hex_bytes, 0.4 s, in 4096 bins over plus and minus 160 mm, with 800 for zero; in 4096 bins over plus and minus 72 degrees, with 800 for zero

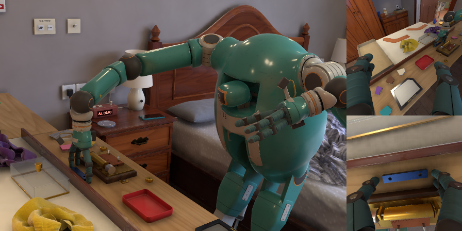R -260 615 1245, 0 100 -1, -53 0 85, 114, tips 0 -64 145, 12 64 146, -12 71 145. L 195 323 932, -91 41 -8, -1 17 99, 126, tips 0 75 145, 12 -74 147, -12 -74 147. Base. Camera 630, 2 31 95, 100 -7 0

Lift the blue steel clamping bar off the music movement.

7F77FD74F8008008002AF80084380D8007C880980079181D800800800800800800000800800800800800800800800800800800800
